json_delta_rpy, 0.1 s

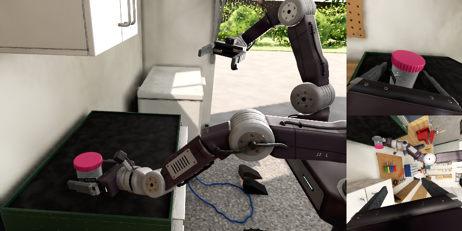R 390 -226 356, 46 88 -7, -88 45 -11, 110. L 775 37 39, 88 -39 -26, -41 -91 0, 110. Camera 485 643 515, 5 -91 -41, -100 -7 2

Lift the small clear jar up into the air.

{}
